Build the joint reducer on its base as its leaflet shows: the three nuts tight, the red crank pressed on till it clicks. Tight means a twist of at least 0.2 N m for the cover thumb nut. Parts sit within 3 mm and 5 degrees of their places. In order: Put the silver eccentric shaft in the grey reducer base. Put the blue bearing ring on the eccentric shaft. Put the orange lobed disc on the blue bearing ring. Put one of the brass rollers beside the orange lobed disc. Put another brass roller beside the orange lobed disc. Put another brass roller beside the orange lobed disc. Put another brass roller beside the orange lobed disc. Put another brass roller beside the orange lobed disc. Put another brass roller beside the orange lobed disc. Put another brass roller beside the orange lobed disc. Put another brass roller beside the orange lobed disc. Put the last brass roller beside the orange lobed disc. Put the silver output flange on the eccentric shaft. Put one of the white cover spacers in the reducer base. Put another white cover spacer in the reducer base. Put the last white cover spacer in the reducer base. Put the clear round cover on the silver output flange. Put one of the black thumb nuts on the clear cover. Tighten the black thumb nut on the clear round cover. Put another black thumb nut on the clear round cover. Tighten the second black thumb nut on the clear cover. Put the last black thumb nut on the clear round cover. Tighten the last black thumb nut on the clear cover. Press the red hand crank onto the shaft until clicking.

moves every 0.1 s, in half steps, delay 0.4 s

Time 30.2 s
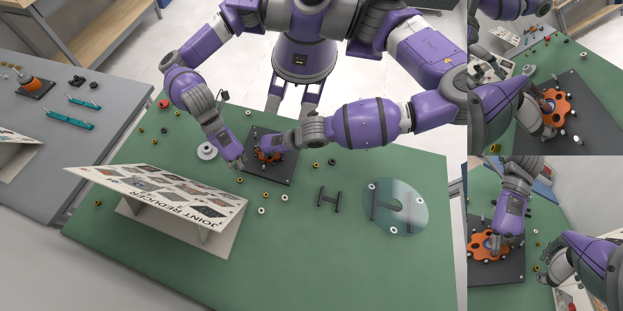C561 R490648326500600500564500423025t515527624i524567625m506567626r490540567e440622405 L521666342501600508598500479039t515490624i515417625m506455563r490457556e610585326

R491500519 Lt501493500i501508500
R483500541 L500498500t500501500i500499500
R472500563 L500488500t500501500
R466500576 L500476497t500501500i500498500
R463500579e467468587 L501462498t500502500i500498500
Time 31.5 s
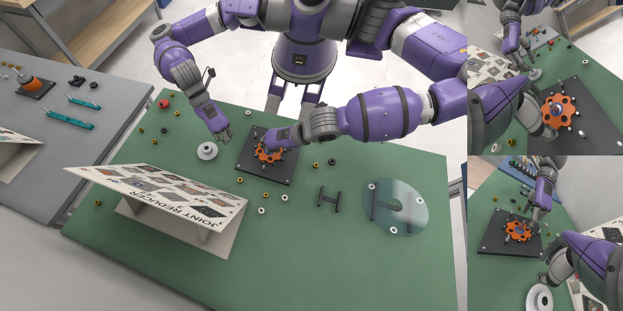C561 R479648351500600499564499423025t515527624i524567625m506567626r490540567e430613433 L525653339501600508598500480046t515495624i515412625m506456568r490458561e617580328

L576496434497508500500
L579498431497506500500
L579498431496506499500
L575498435496506499500e516500512
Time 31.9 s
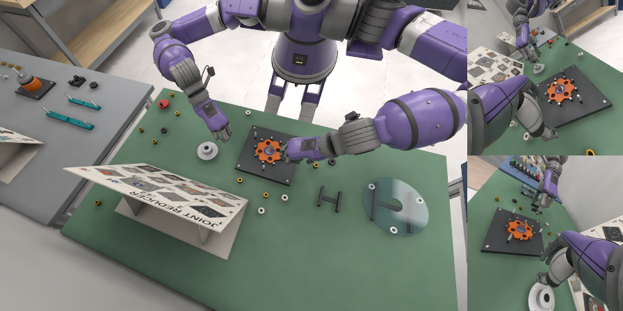C561 R479648352500600500564500423025t515527624i524567625m506567626r490540567e429612435 L538650327501600505597501476045t515494624i515412625m506457573r490460565e631583333

L569496438497506500500e512502508
L563496443497506500500e507504504
L552500455e503504503
L540494463497504500500
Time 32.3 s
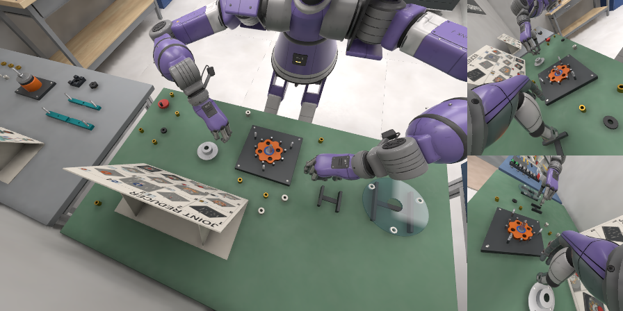C561 R478648352500600500564500423025t515527624i524567625m506567626r490540567e429612435 L557649310500600503596501470045t515494624i515412625m506457574r490460566e639587338

L529500472
L516504485
L505498494498500499500
hold
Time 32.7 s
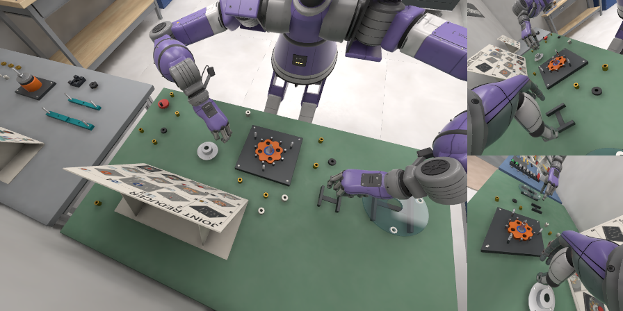C561 R478648352500600500564500423025t515527624i524567625m506567626r490540567e429613434 L570648299499600501594501467045t515494624i515412625m506457574r490460566e641587339

hold
hold
B502497500
B506491500
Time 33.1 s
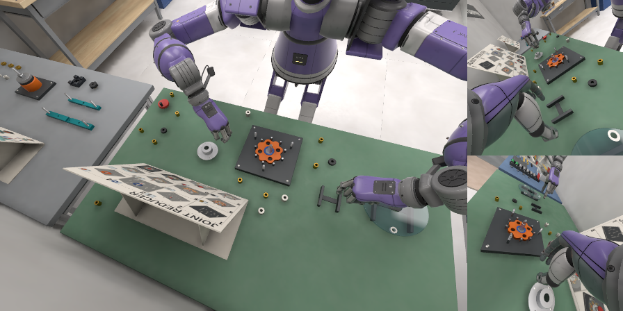C561 R478648352500600500564500423025t515527624i524567625m506567626r490540567e430612435 L575648295499600500594501465045t515494624i515412625m506457574r490460566e641588339

L497500500 B511484500
B516478500
B520472499
B523469499
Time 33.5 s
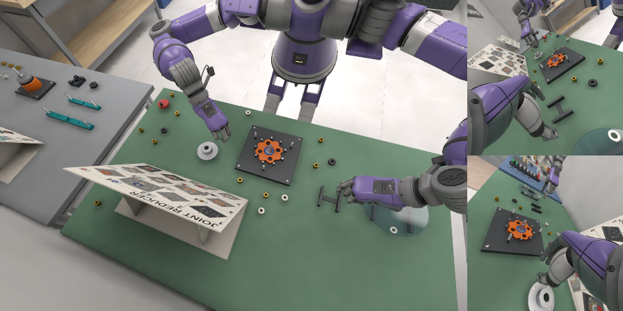C561 R478648352500600500564500423025t515527624i524567625m506567626r490540567e429612435 L574648295500600500594500465045t515494624i515412625m506457574r490460566e641587339

B525466500
B525465500
B525465500
B524466499
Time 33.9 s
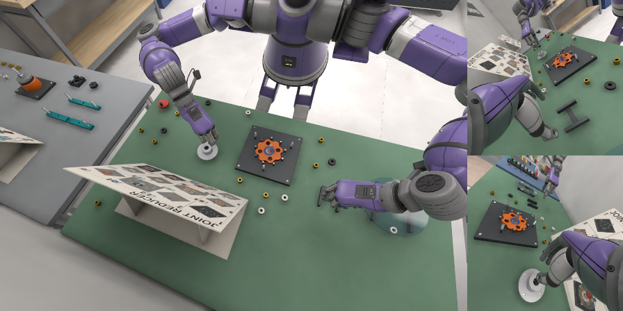C561 R466648349500600500564500423025t515527624i524567625m506567626r490540567e419612432 L562648292500600500594500465045t515494624i515412625m506457574r490460566e630587336

B522468499
B520472500
B517477500
B512483500
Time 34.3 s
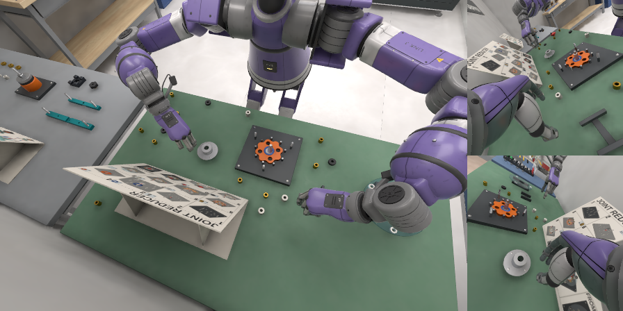C561 R448648344500600500564500423025t515527624i524567625m506567626r490540567e401612427 L544648287500600500594500465045t515494624i515412625m506457574r490460566e613587331

B508489500
hold
hold
hold
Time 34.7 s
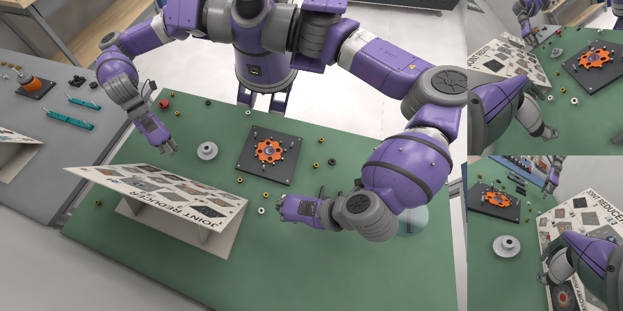C561 R434648340500600500564500423025t515527624i524567625m506567626r490540567e387612423 L530648283500600500594500465045t515494624i515412625m506457574r490460566e598587327

hold
hold
hold
hold
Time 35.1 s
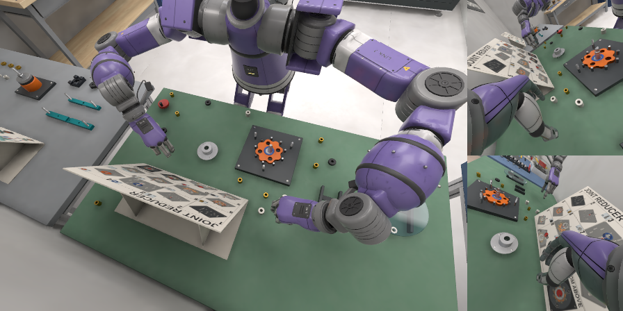C561 R432648340500600500564500423025t515527624i524567625m506567626r490540567e383612423 L528648282500600500594500465045t515494624i515412625m506457574r490460566e595587326

hold
Lt500501500i500499500m500500501
Lt500504500i502494500m499499512
Lt500511500i505489500m498485535
Lt500515499i506488500m499463547
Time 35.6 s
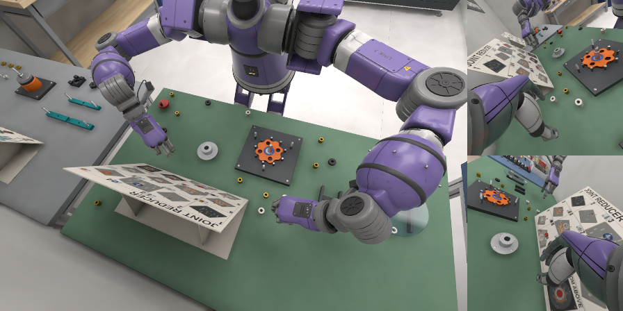C561 R432648340500600500564500423025t515527624i524567625m506567626r490540567e384612423 L528648282500600500594500465045t515494624i515412625m506457574r490460566e595587327

Lt500514498i506488499m501442537
Li504493499m502457518
Lm502472502
Lt500501500m500488499
Lm500493499
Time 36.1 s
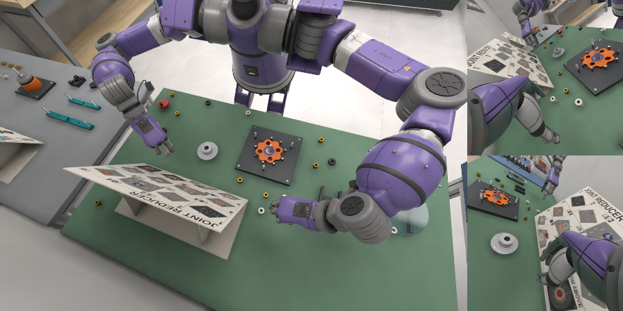C561 R432648340500600500564500423025t515527624i524567625m506567626r490540567e384612423 L528648282500600500594500465067t515504624i519401626m505444609r490460566e595587327

hold
hold
R480502504500502500500 Lt500495501i500505501m500506500
R458504512500506500500 Lt500489501i500511501m500512500
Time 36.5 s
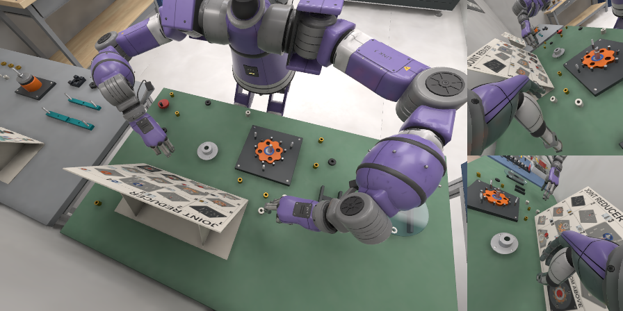C561 R432648340500600500564500423025t515527624i524567625m506567626r490540567e384612423 L528648282500600500594500465096t515512623i523394624m506398626r490460566e595587327

R437508517500510500500 Lt500488501i500512501m500512500
R424510521500512500500 Lt500487500i500511500m500512500
R408512521500514500500 Lt500487500i500511500m500512500
R398514517500516500500 Lt500487500i500510500m500512500
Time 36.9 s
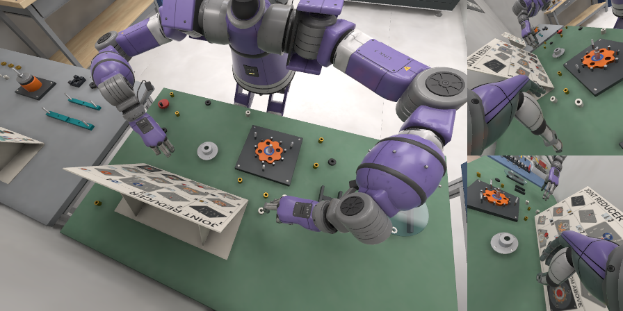C561 R431648340500600500563500423025t515527624i524567625m506567626r490540567e383611424 L528648282500600500594500465096t515511623i523396625m506395625r490460566e595587327

R394516509500516500500 Lt500486500i500511500m500512500
R395514499500518500500 Lt500488500i500511500m500512500
R397516485502520501500 Lt500490500i500511500m500512500
R401518467502520501500 Lt500491500i500512500m500511500
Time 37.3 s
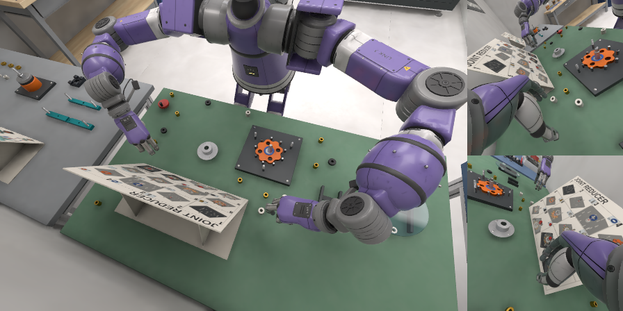C561 R418649343500600500558499418025t515527624i524567625m506567626r490540567e382604434 L528648282500600500594500465073t515497624i523410626m506409625r490460566e595587327

R412518445502520501500 Lt500496500i500506500m500505500
R424518429499520502500e503548429 Lt500497500i500505500m500503500
R440516416499520502500 Lt500501500
R452514408500518503500 Lt500493499i500505499m500505499r500500499
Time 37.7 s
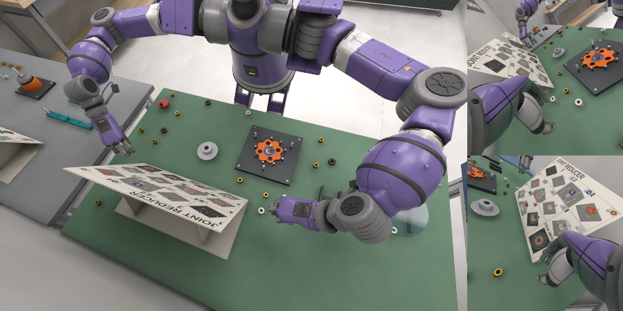C561 R393653344501600500545500411025t515527624i524567625m506567626r490540567e382601437 L528648282500600500594500465039t515480624i523425626m506426625r490460566e595587327

R463514402500516503500 Lt500498500i501500500m500501500r500499500
R472512401500516503500
R478510412500514503500 Li500498500r500500501
R482508423500512503500 Lm500499500
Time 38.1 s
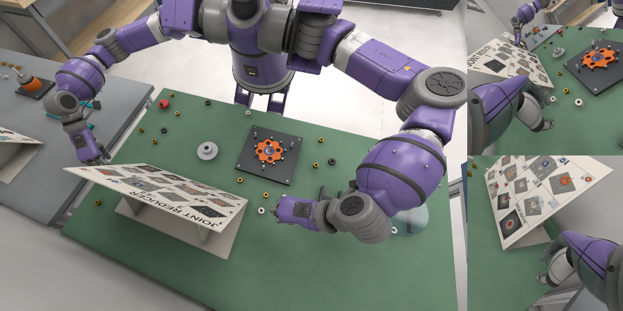C561 R377656332501600500533499406025t515527624i524567625m506567626r490540567e383611423 L528648282500600500594500465028t515475624i523432626m506432625r490460566e595587327

R487506441500508503500
R493502457497506503500
R498500475
hold
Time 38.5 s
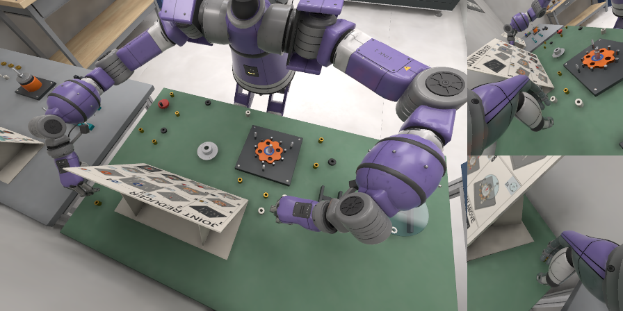C561 R369660310501600501521500402025t515527624i524567625m506567626r490540567e388616401 L528648282500600500594500465024t515473624i524433626m506434625r490459566e595587327

hold
hold
R509514492
R517530486t500502500i500497500m500497500
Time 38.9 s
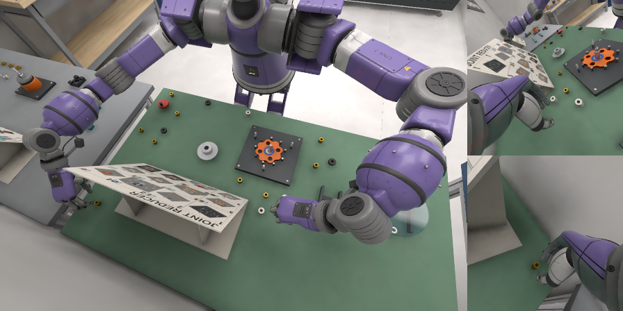C561 R367661301500600500516500401025t515527624i524567625m506567626r490540567e392615391 L528648282500600500594500465025t515473624i523433625m506433625r490460566e595587327

R515538489t500504500i500495500m500495500
R505536497t500504500i500495500m500494500
R500524500t500504500i500495500m500494500
R500508500500500500500t500504500i500495500m500494500
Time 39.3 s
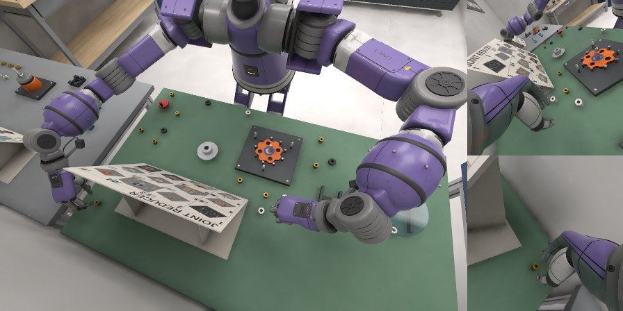C561 R367661301500600500516500401025t515527624i524567625m506567626r490540567e393615390 L528648282500600500594500465025t515473624i523433625m506433625r490460566e595587327

Ri500495500m500494500
Rt500504500i500494500m500494500
Rt500501500i500499500m500499499
Rt500507498i499497499m500497498r500500499
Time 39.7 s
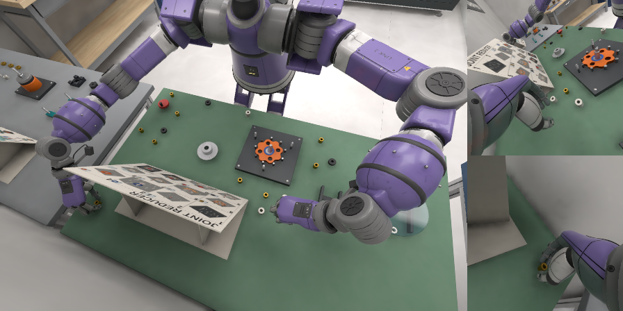C561 R369669299500600500516500401015t515531624i524561626m506561626r490540567e395618389 L528648282500600500594500465025t515473624i523433625m506433625r490460566e595587327

Rt501514495i498494497m500495496r500500497
Rt502518493i498492496m500492496
Rt502516494i498491496r500500497
Ri498490497r500500497
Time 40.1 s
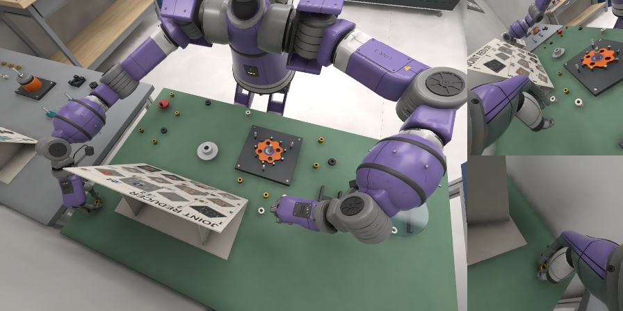C561 R369669299500600500516500401009t515532625i524557626m506556626r490540567e395618389 L528648282500600500594500465025t515473624i523433625m506433625r490460566e595587327

R500498500m499492497r500500497
R502482507t501515495r500500497
R504466520500498500500
R509464548500494500500i498489496r500501497e468490562
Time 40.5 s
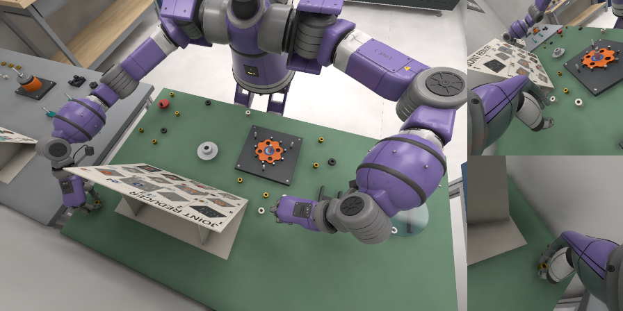C561 R369669299500600500516500401007t516535624i524558625m506556625r490540564e395618389 L528648282500600500594500465025t515473624i523433625m506433625r490460566e595587327

R518468574500492500500
R524474595501490498500
R530478603501488498500m500494497r500501498
R535484607501488498500
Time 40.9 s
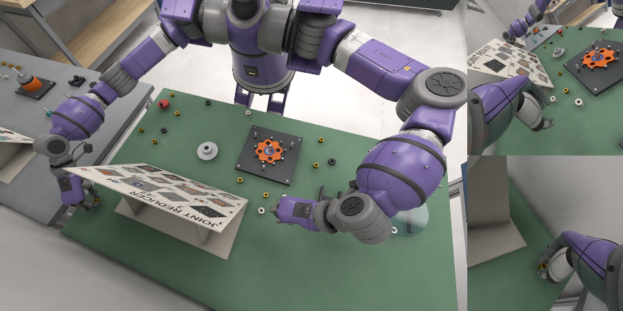C561 R370665301500600500517500401006t516535624i524558626m506555625r490540560e393618392 L528648282500600500594500465025t515473624i523433625m506433625r490460566e595587327

R539486608500486497500
R545486600500486497500t500515495r500501499
R555486598501484498500
R569486586503482497500
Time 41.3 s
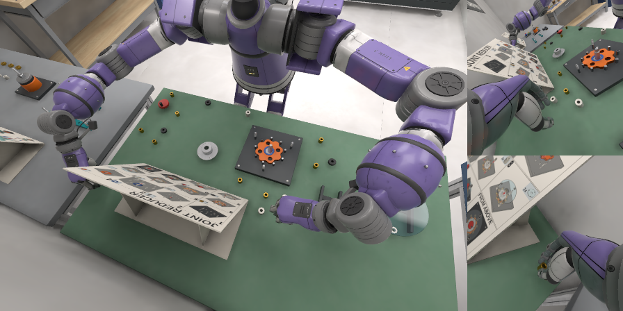C561 R374659319499600500524500403006t516535624i524557626m506554625r490541557e385615413 L528648282500600500594500465025t515473624i523433625m506433625r490460566e595588327

R582484574500482497500
R596484551500482497500
R604484527501480498500
R609484499501482498500
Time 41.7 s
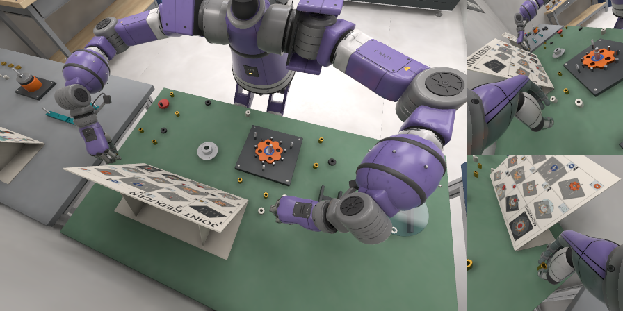C561 R384656341499600500533500406006t515535624i524557626m506555625r490543556e383604436 L528648282500600500594500465025t515473624i523433625m506433625r490460566e595588327

R609486481501484498500
R605488467500486497500e496574441
R605488458500486497500
R599488453500486500500
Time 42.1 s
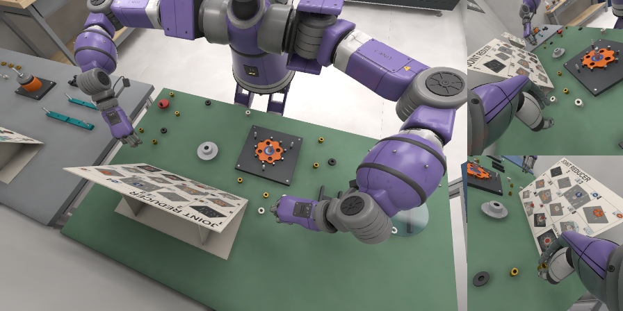C561 R400654352499600500544500410006t515535624i524557626m506555625r490543556e383591445 L528648283500600500594500465025t515473624i523433625m506433625r490460566e595588327

R594490452500488500500
R585490454500490500500
R571492461498492499500
R555494471498492499500
